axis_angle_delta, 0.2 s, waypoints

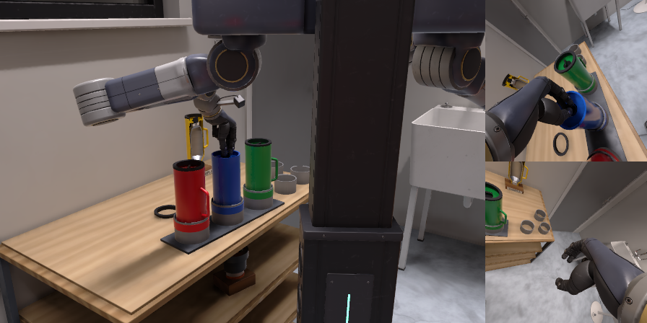R 475 -185 361, 0 0 -100, 96 28 0, 43, tips 15 17 124, 24 76 125, 6 76 125, -10 40 66, -22 39 59. L 415 264 239, -1 0 -100, -93 37 1, 0, tips 14 -38 124, 23 -54 126, 5 -53 123, -10 -43 56, -22 -42 51. Base. Camera -827 140 615, 95 6 -31, 6 -100 -1

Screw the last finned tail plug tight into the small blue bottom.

right position: 0.1 0.1 0.0; rotation: -0.84 0.51 0.17 0.1; gripper: 4.4; thumb: 0.0 0.0 0.0; index: 0.0 0.0 0.0; middle: 0.0 0.0 0.0; ring: 0.0 0.0 0.0; little: 0.1 0.0 0.0
left position: 0.1 0.3 -0.5; rotation: -0.02 -0.01 -1.00 19.5; gripper: 0.0; thumb: 0.4 -2.5 -1.1; index: -0.3 1.3 -0.5; middle: 0.0 1.0 -0.5; ring: 0.0 0.0 0.0; little: 0.1 0.1 0.1
base: 0.0 0.0 0.0
